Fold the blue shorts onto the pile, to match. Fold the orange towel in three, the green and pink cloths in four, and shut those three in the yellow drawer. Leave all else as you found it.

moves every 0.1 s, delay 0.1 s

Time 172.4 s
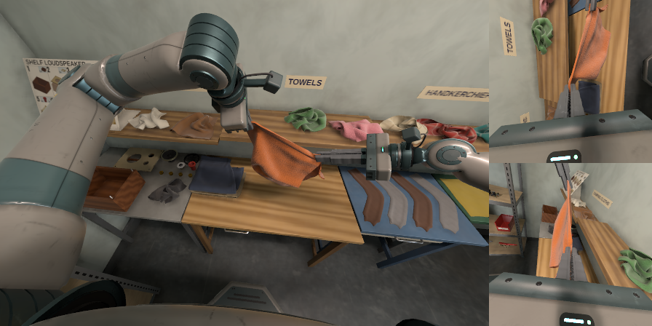C547 R560590346418541540538485592003e667557252 L506566356522581555502556417003e415536346

R479527503500495520500 L512479500507499508500e523446493
R476526503499494520500 L514480500507499508500e526447491
R473526503499494520500 L515480500507499508500e528448489
R472524503500494519500e474570512 L515482500507499508500e529452488
R479518501500496514500e478557507 L511486500506500506500e522466490
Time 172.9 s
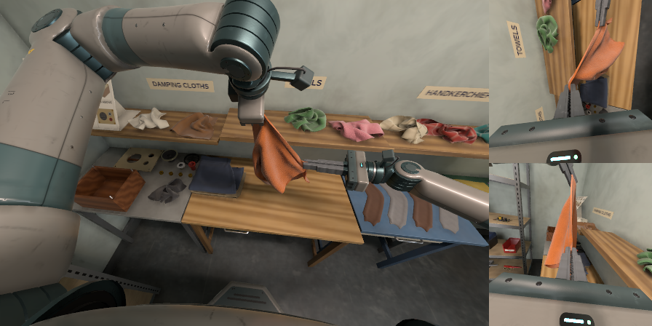C547 R552601348407517533533496594003e662576256 L512559357511577563496563423003e425514344

L506491499e512481494
hold
hold
hold
hold
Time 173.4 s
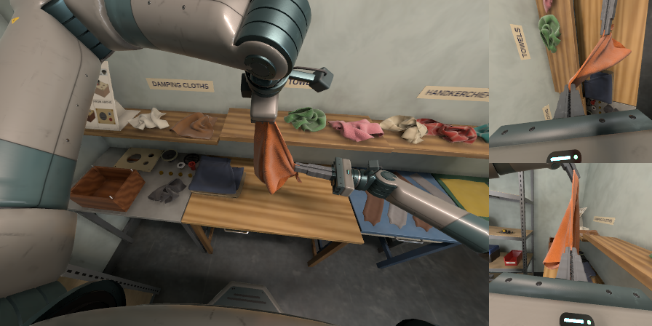C547 R547605349405504531531500595003e657590257 L515556357506575566492566426003e431505341

R499501498 L499496499
hold
hold
hold
hold
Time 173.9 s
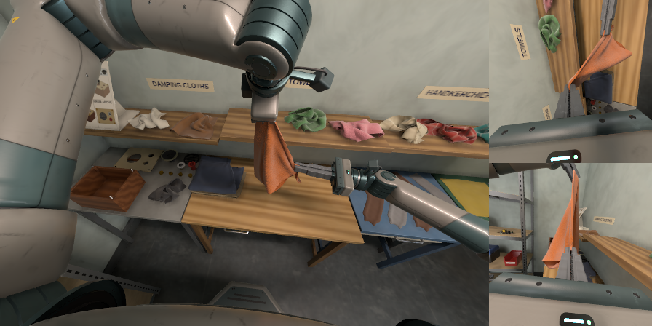C547 R547605349405504531531500595003e657590257 L515556357506575566492566426003e431505341

hold
hold
R499501497
hold
hold
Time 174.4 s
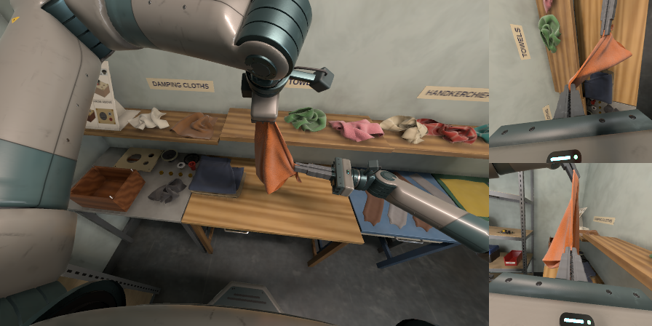C547 R547605349405504531531500595003e657590258 L515556357506575566492566426003e431505341

hold
hold
hold
hold
hold
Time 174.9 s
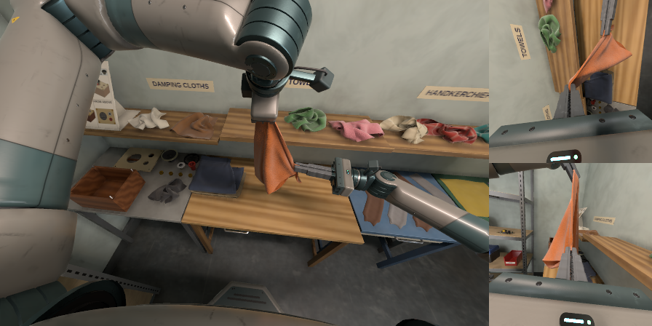C547 R547605349405504531531500595003e657590258 L515556357506575566492566426003e431505341

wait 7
R495496497500499499529
R493492498
R492492498
R494492498500499499500
hold
